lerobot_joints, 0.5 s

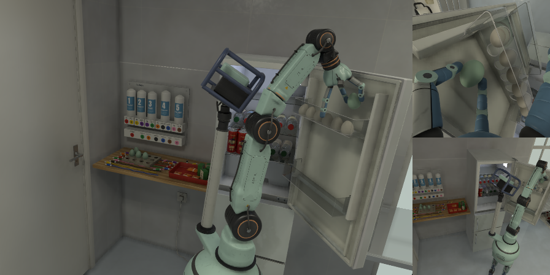R joints 8 -5 36 0 108 -124, 341 -43 745, 60 -9 -79, -33 87 -35, 96, tips 0 -46 146, 97 56 127, -7 7 148. Torso joints 317. Base. Camera -534 -899 925, 34 89 -31, 94 -34 7
{"j1.pos": 7.7, "j2.pos": -5.4, "j3.pos": 36.1, "j4.pos": -0.3, "j5.pos": 107.5, "j6.pos": -124.4, "grip.pos": 68, "thumb_x.pos": 0.0, "thumb_y.pos": -45.9, "thumb_z.pos": 146.4, "index_x.pos": 96.9, "index_y.pos": 56.0, "index_z.pos": 127.2, "middle_x.pos": -7.3, "middle_y.pos": 7.1, "middle_z.pos": 148.0, "t1.pos": 316.8, "forward.pos": 0.0, "left.pos": 0.0, "turn_left.pos": 0.0}

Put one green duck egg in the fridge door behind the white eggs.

{"j1.pos": 5.6, "j2.pos": -0.9, "j3.pos": 38.1, "j4.pos": -1.5, "j5.pos": 112.4, "j6.pos": -123.9, "grip.pos": 57, "thumb_x.pos": 0.0, "thumb_y.pos": -35.5, "thumb_z.pos": 144.8, "index_x.pos": 97.6, "index_y.pos": 56.4, "index_z.pos": 126.5, "middle_x.pos": -4.6, "middle_y.pos": -2.7, "middle_z.pos": 144.7, "t1.pos": 316.9, "forward.pos": -0.1, "left.pos": 0.1, "turn_left.pos": 0.0}
